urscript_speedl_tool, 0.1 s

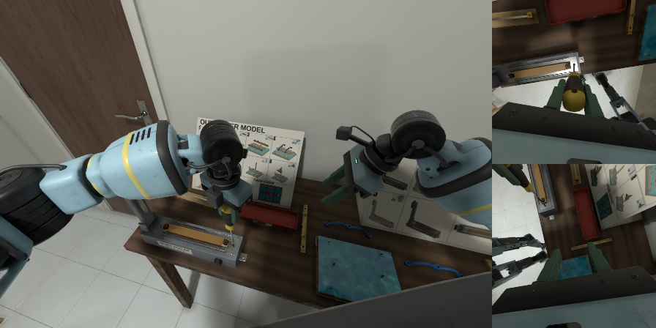R 205 372 326, -44 89 14, 30 0 95, 50. L -42 414 288, 1 100 -1, 79 -1 -62, 33. Base. Head -10 41. Camera 642, 0 66 76, 100 0 0

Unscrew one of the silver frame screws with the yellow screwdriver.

speedl(in_tool([0.000, 0.000, 0.000, 0.00, 0.00, 0.00]), a=5) # right
rq_move(138) # right
speedl(in_tool([-0.001, 0.005, 0.000, 0.01, 0.00, -1.67]), a=5) # left
rq_move(255) # left
set_base([0.000, 0.000, 0.00])
set_head([0.00, 0.00])
